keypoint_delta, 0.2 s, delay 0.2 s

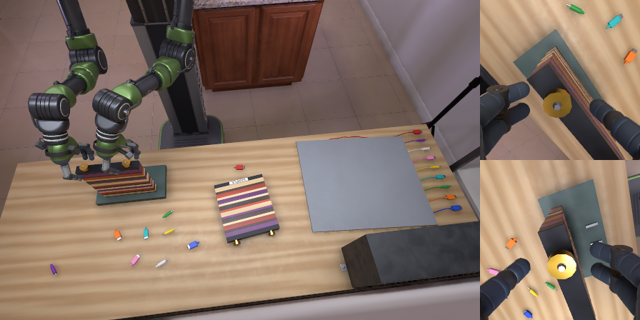R -527 794 401, 1 100 0, 12 0 99, 59, tips 0 -39 146, 12 37 146, -12 38 147. L -389 794 416, 0 100 0, -56 0 -83, 59, tips 0 38 145, 12 -38 146, -12 -37 146. Base. Camera 1923, 0 88 47, 100 0 0

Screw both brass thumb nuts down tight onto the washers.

R499484500500500496502500505t500500500i500500500m500500500 L500480501498500497504500504t500500500i500500500m500500500 B500500500
